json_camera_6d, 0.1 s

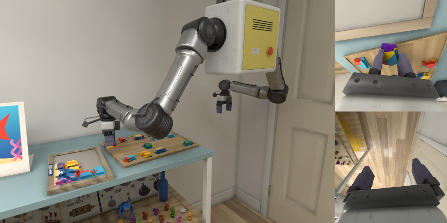R 389 -9 1531, 2 97 23, 77 -16 62, 94. L -264 138 1023, 2 97 22, -14 -22 97, 36. Base. Camera 1287, -2 -97 -23
{"right": {"position": [0.389, -0.009, 1.531], "rotation": [-0.639, -0.161, 0.752, 0.769, -0.160, 0.619], "gripper": 0.094}, "left": {"position": [-0.264, 0.138, 1.023], "rotation": [-0.990, 0.051, -0.132, -0.140, -0.218, 0.966], "gripper": 0.036}, "base": [0.000, 0.000, 0.000]}

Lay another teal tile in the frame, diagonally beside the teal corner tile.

{"right": {"position": [0.389, -0.009, 1.531], "rotation": [-0.639, -0.161, 0.752, 0.769, -0.161, 0.619], "gripper": 0.094}, "left": {"position": [-0.279, 0.147, 0.976], "rotation": [-0.967, -0.039, 0.250, 0.253, -0.221, 0.942], "gripper": 0.032}, "base": [0.000, 0.000, 0.000]}
